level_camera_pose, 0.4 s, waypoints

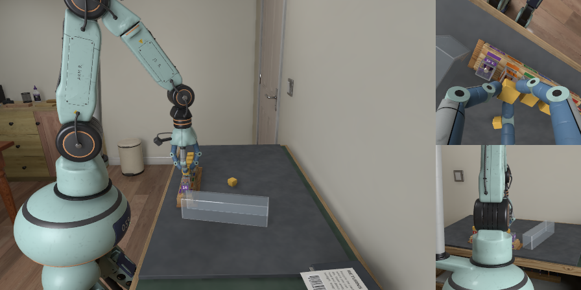R -118 410 859, 1 100 0, 0 0 100, 24, tips 0 -18 145, 19 10 146, -18 10 146. Base. Camera 529, -1 36 93, 100 2 0
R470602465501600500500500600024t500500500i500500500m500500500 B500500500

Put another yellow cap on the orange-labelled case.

R471603465500600502501498600009t500507497i488494494m513494494
